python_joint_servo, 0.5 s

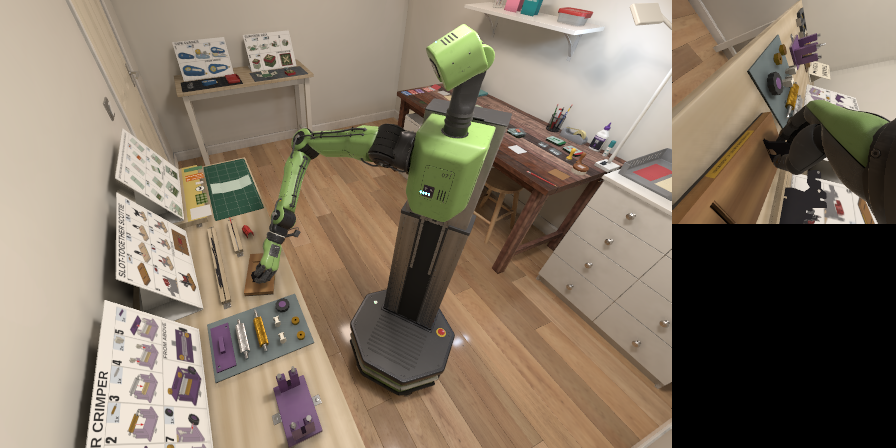R joints -38 72 105 -13 17, 415 -464 50, 44 -47 -76, 74 68 1, 13, tips 15 33 124, 23 61 125, 6 60 126, -10 40 66. Torso joints 749. Base. Camera 867 105 940, -63 -36 -69, -49 87 0
arm.servo_j([-0.660, 1.256, 1.826, -0.223, 0.290])
arm.gripper.move(0.013)
arm.move_thumb(0.015, 0.033, 0.124)
arm.move_index(0.023, 0.061, 0.125)
arm.move_middle(0.006, 0.060, 0.126)
arm.move_ring(-0.010, 0.040, 0.066)
torso.move(0.749)
base.move(0.000, 0.000, 0.000)

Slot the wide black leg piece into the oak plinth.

arm.servo_j([-0.663, 1.264, 1.828, -0.224, 0.297])
arm.move_index(0.023, 0.060, 0.125)
arm.move_middle(0.006, 0.061, 0.126)
torso.move(0.799)
